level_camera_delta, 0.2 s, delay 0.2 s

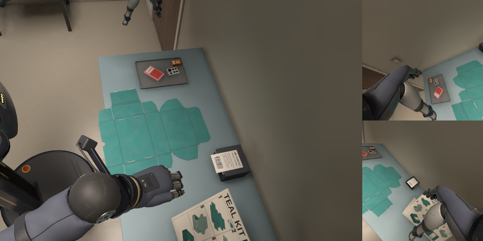R 10 596 154, 0 100 0, 87 0 50, 96, tips 15 -12 123, 21 106 124, 4 106 125, -13 107 122, -28 104 102. L -48 575 705, 0 100 0, -87 0 -50, 96, tips 15 12 123, 21 -106 124, 4 -106 125, -13 -107 122, -28 -104 102. Camera 1873, 12 86 49, 99 -14 0

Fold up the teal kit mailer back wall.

R452500395500523500500 L561499396500523500500
